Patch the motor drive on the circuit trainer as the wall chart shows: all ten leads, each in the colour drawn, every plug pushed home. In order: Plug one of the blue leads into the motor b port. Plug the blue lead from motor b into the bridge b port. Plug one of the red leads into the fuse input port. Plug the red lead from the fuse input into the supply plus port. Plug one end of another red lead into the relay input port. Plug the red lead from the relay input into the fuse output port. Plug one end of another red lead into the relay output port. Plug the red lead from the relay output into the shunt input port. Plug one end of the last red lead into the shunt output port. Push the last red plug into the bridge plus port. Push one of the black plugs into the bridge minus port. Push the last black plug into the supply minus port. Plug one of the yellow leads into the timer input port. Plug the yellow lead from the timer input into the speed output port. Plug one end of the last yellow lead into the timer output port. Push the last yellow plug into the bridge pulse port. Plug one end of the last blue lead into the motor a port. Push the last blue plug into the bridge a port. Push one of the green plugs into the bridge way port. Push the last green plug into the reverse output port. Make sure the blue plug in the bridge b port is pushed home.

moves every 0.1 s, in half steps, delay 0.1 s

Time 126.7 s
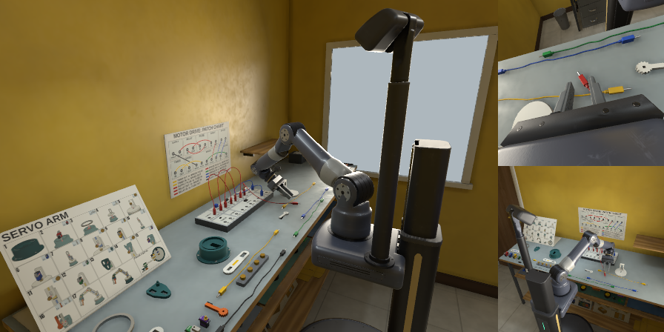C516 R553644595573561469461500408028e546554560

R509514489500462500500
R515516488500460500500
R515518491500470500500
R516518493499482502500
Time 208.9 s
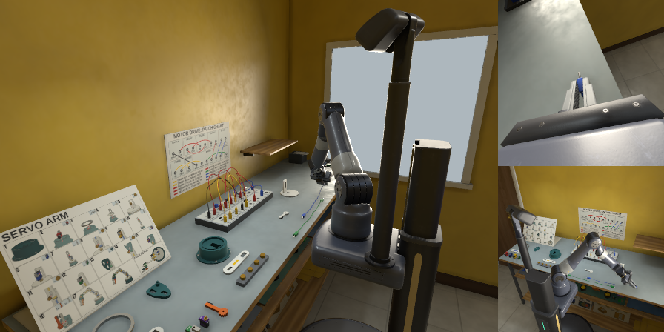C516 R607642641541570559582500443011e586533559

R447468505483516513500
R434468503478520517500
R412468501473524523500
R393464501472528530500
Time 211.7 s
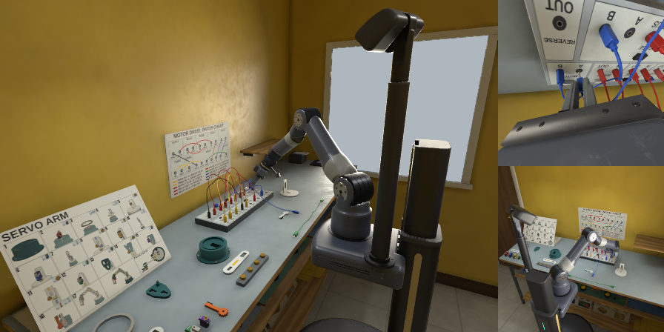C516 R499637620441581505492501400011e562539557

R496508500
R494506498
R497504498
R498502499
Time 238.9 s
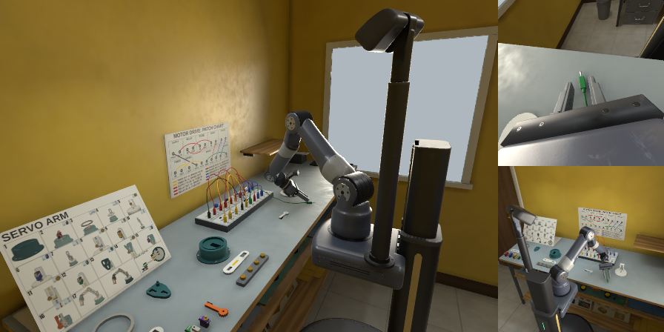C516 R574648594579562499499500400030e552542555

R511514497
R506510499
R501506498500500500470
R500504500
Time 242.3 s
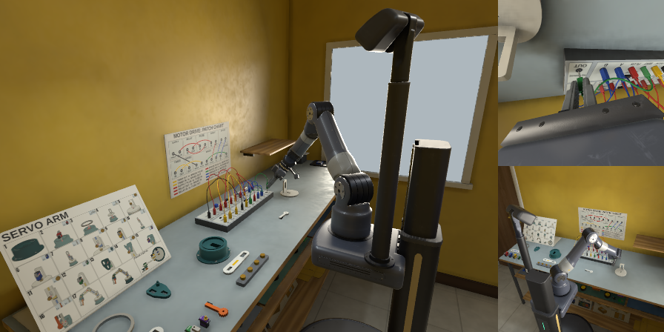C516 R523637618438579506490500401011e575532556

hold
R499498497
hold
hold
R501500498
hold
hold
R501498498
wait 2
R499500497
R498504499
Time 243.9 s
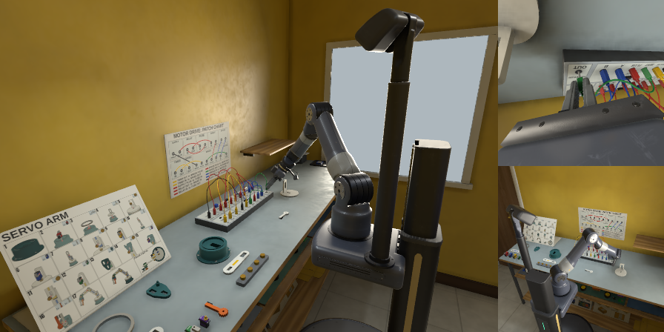C516 R522639617438579506490500401011e574533557

R498504499
R501504498
R501508498
R501512498
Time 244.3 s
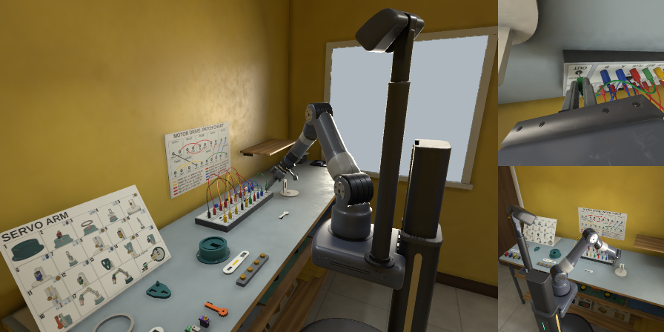C516 R522640618438578506490500401011e574534557

R501512498
R501514498
R501512498
R501514498
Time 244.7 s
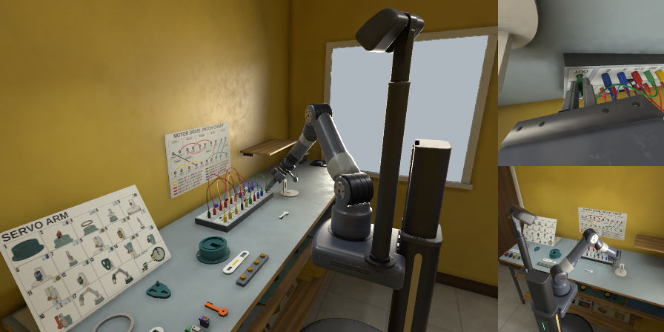C516 R522641618438578506490500401011e573535558

R501518498501500498500
R501522498
R501524498
R501524498
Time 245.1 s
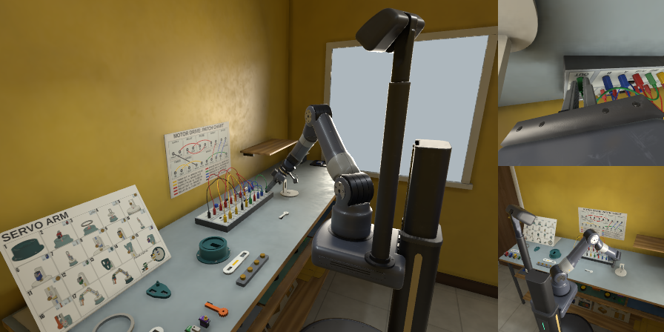C516 R522643618437578507490501401011e573536559

R501528498
R500500500498500499500
hold
R501500498499500497500
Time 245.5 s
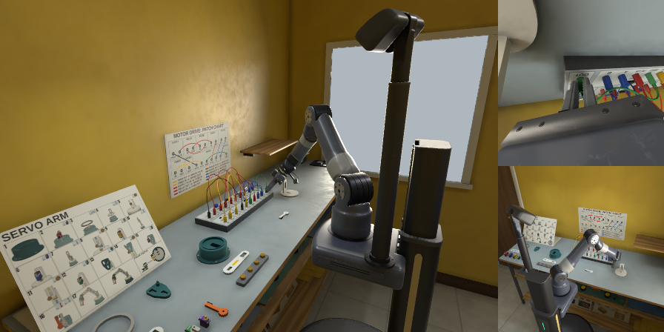C516 R522643618437578506490500401011e573536559

hold
hold
hold
R501500498501500498510
R501500498499500497506
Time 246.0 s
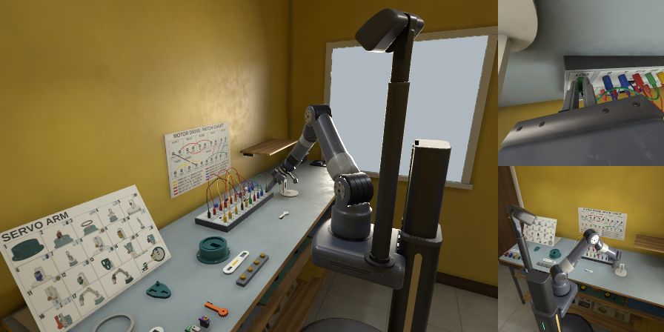C516 R522643618438578507490500401011e573536559

hold
R501498498
R507492497501500498513
R522476495501502498500
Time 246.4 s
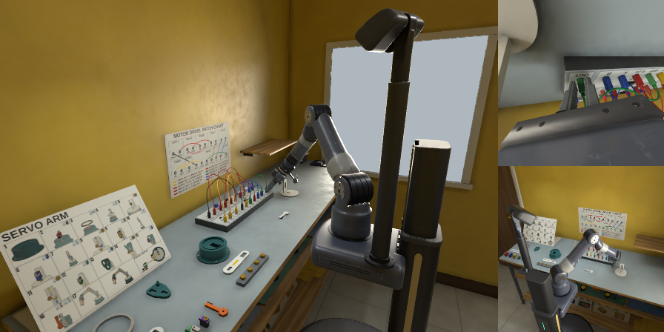C516 R522643617438579506490500401017e573536559

R539456491499506497500
R551434480499508494500
R550420465500508493500
R533418440499510490500
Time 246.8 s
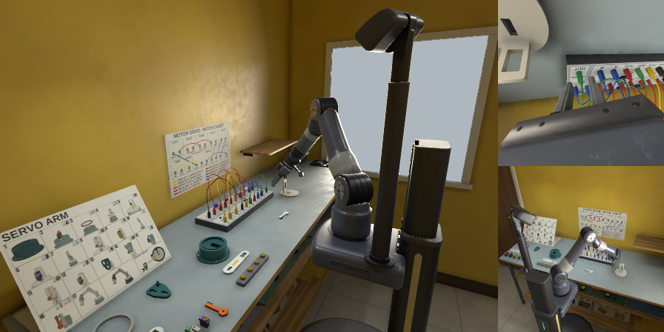C516 R532629613442581509485500401030e579524548

R513420419497512489500
R495426402497512489500
R485430396497510489500
R480432397496510491500
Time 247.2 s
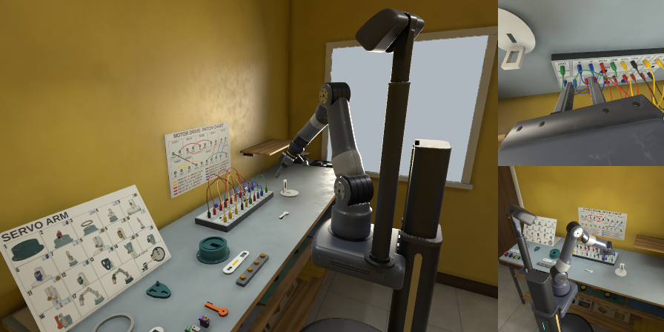C516 R533615596449585513477501403030e581513530

R480438400496510491500
R481446406496510491500
R488464422497508493500
R499496445498506496500
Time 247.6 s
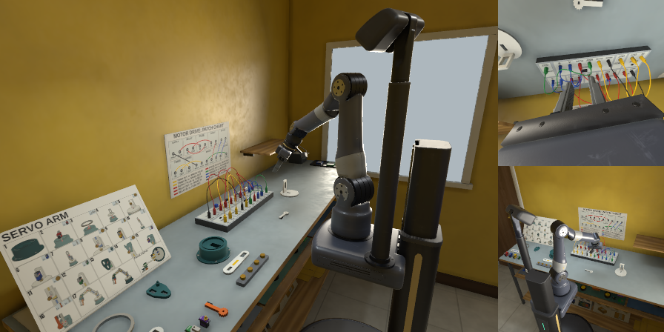C516 R529602575456588516469501405030e586506505

R507516467
R507514485498500499500
R502504497498500499500
hold
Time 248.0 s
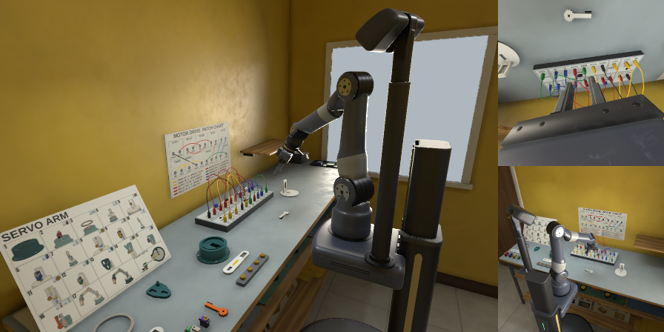C516 R530604569457589516467501406030e589505499

hold
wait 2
R501500503
hold
hold
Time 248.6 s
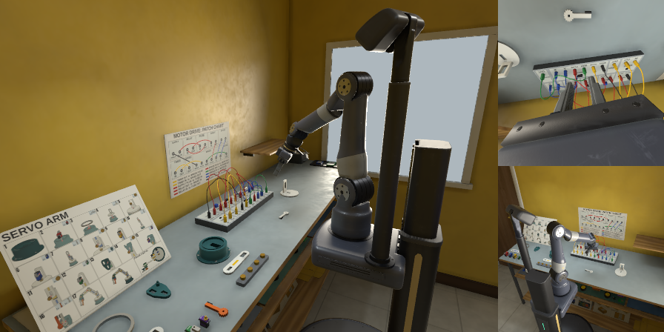C516 R530604569457589516467501406030e589505500

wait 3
R499518516501506503494
R495540535501514506500
R491560549503520507500
R489570559505526508500
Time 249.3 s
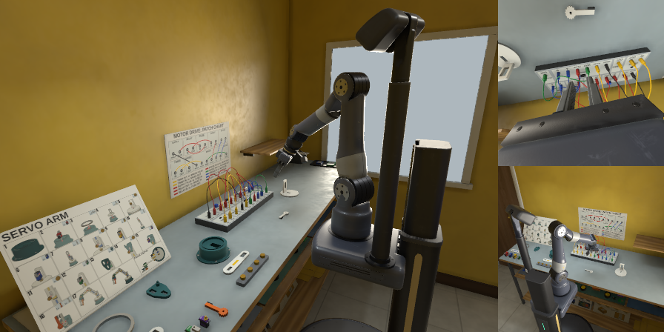C516 R529609573457588518462500407024e586506504

R487582570505530510500
R485586573507532511500
R482578569508532510500
R482566559509528508500
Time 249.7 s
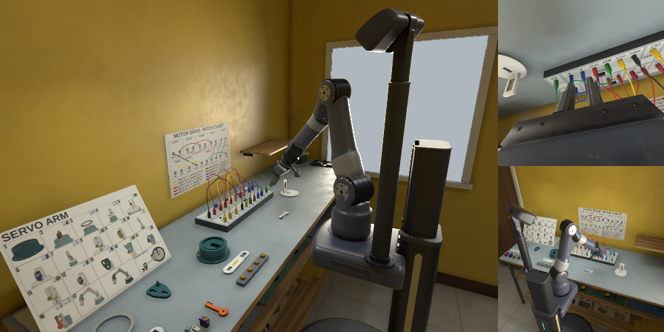C516 R525628589456584532441500419024e574514527

R482548543507520507500
R483532532504514505500
R484520521503510502500
R489514514502506501500
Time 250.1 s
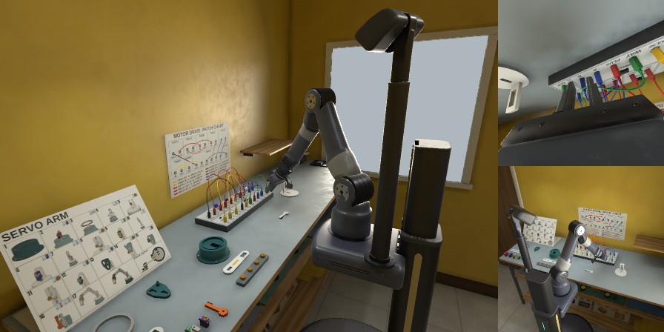C516 R522638598458581542430500429024e567520536

R493506507502504501500
hold
hold
hold
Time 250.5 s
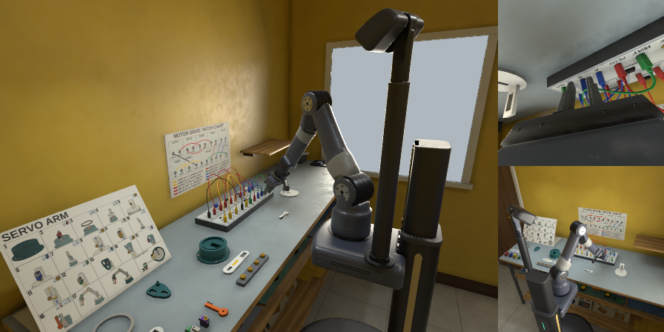C516 R520640600459580543428501430024e566521537

hold
hold
hold
R503498499
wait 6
R493508507502500501500
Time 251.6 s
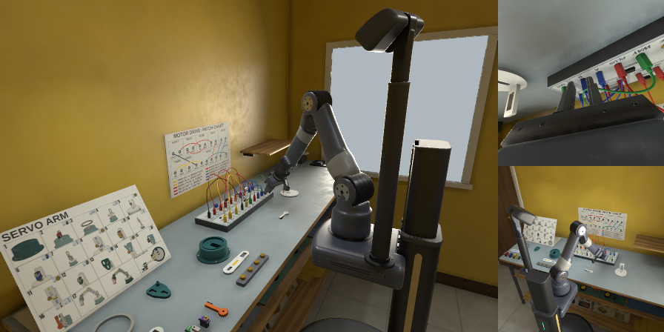C516 R520639600459580544428501430024e566520537

R484516514503500502500
R482516517
R482508517
R486504515
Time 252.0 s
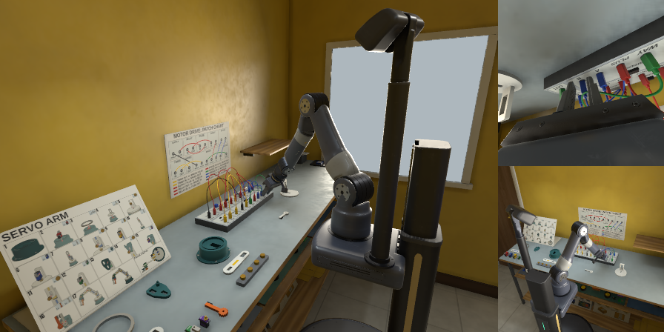C516 R518642602458579544428501430024e564523540

R491502511
hold
R499498502
R499496502
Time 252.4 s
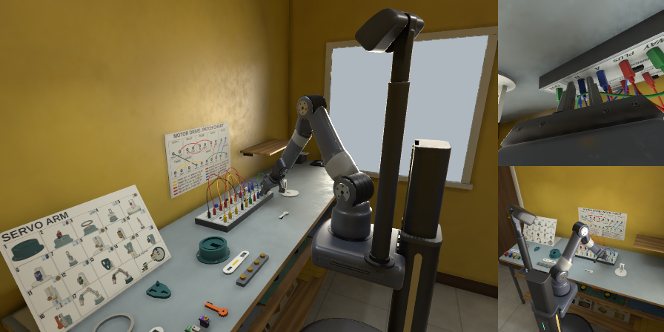C516 R515643605458579545428501430024e562525541

R499498502499500502476
hold
hold
hold
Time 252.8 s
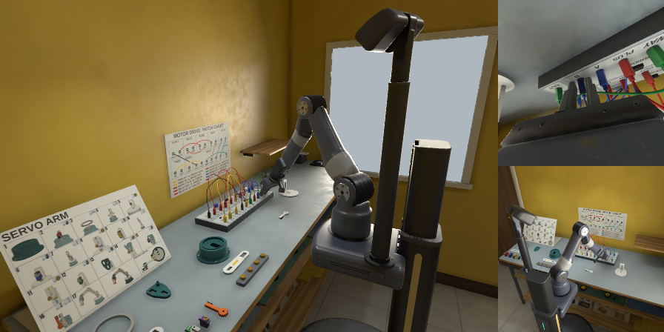C516 R515643605458579544428500430012e562525542

hold
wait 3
R501502498
R503506499
R503510499
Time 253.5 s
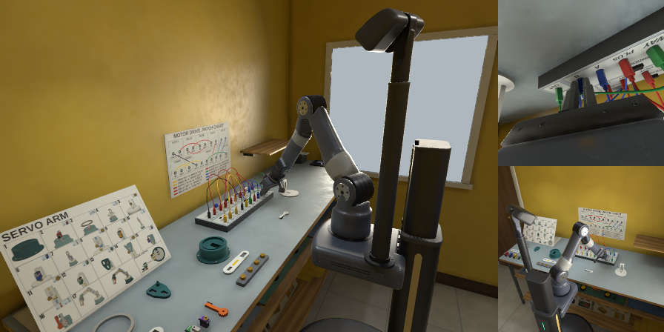C516 R515643605457579544428500430011e562525542

R503516499
R502520501
R502524501
R502528501
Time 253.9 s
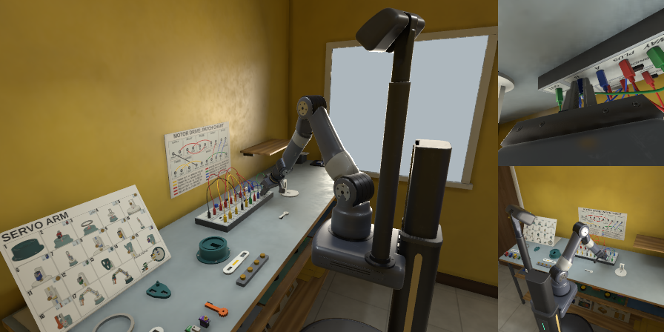C516 R515643605456578545428500430011e562525542

R500502500498500499500
hold
R502502501499500497500
hold
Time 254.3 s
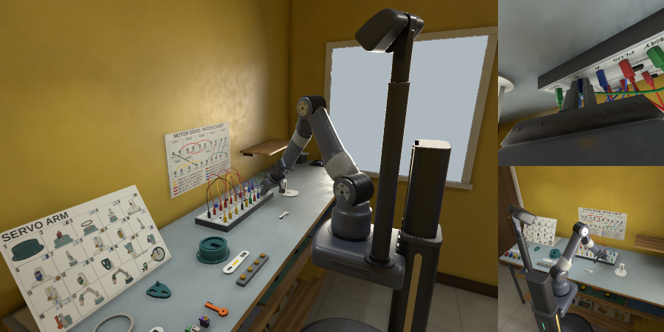C516 R515643605457578544428500430011e562525542

hold
hold
R500500500500500500500
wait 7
R500500500500500500510
R500500500500500500506
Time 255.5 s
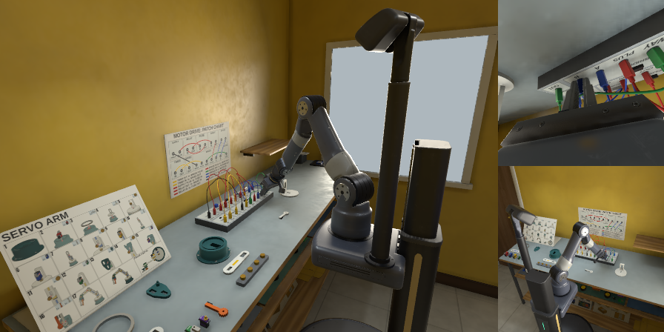C516 R515643605457578544429500430011e562525542

hold
R501498498
R501498498500500500513
R510488492498500499500
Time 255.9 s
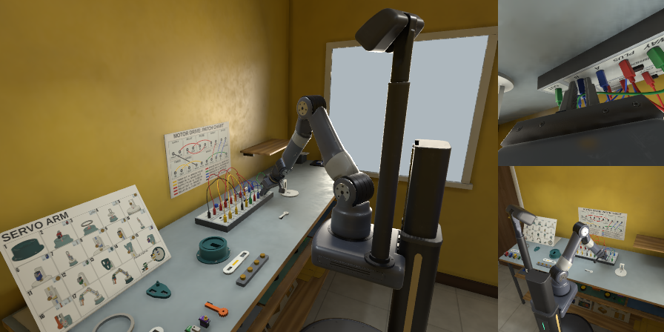C516 R515643605457579544429500430018e562525542

R519474481
R523464474499496497500
R524460473498492496500
R527452468495488497500
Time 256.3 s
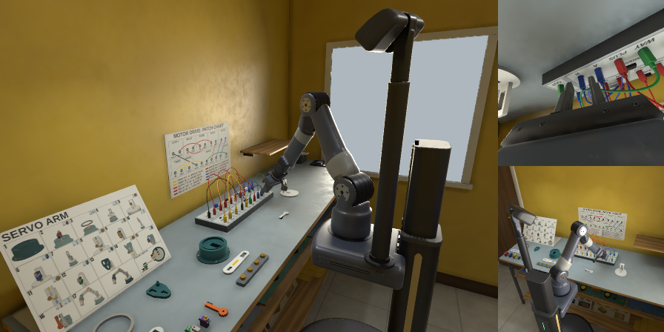C516 R519637601457579543430501428030e567519536

R533442459494484494500
R532428445494478491500
R528414433494472491500
R517410424492472490500
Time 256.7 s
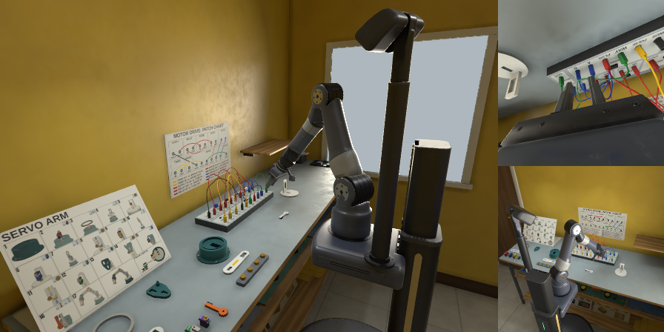C516 R524625593455582535439501421030e575512525

R506410419493472489500
R500422422495472490500
R496436427495474490500
R501466442495480492500
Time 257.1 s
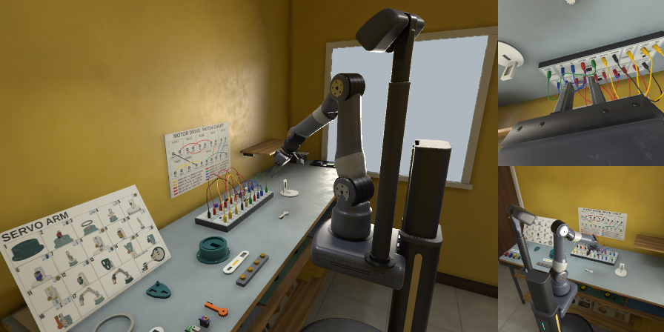C516 R526607576456587522457501410030e586506504

R508502460498486496500
R508514479498492499500
R504506493
R501502498
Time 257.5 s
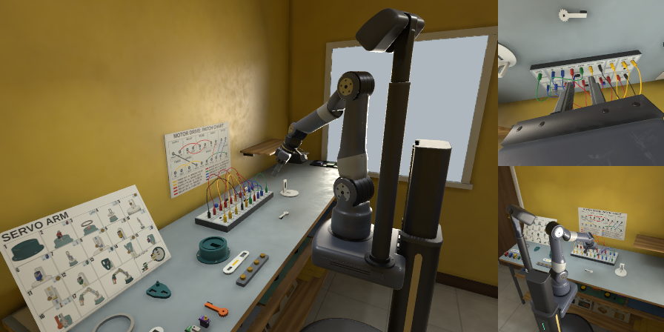C516 R528604566457589516467501406030e589505498

hold
hold
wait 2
R499500502
hold
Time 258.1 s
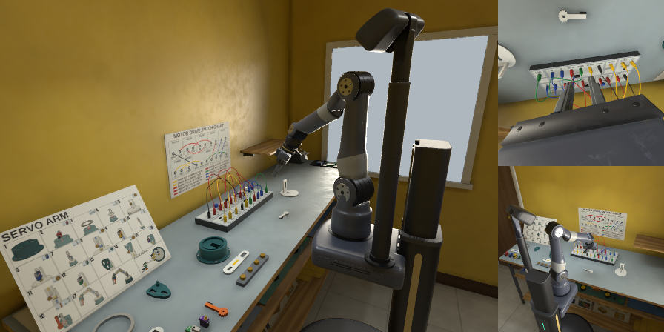C516 R528605566457589516467501406030e589505498

hold
hold
hold
hold
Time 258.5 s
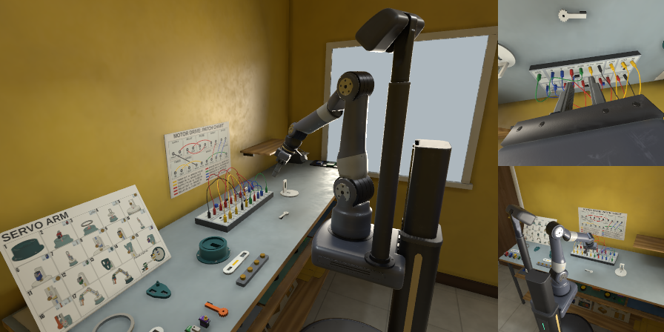C516 R528605566457589516467501406030e589505498

hold
hold
hold
hold
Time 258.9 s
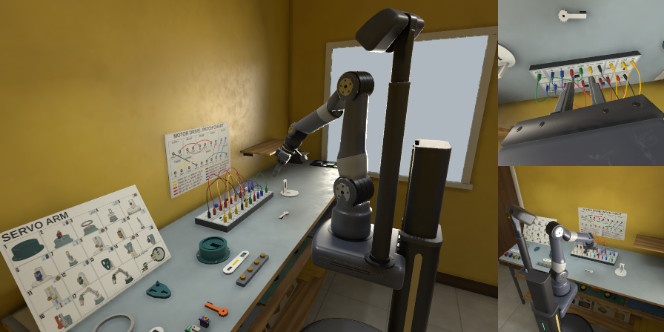C516 R528605566457589516467501406030e589505498

done
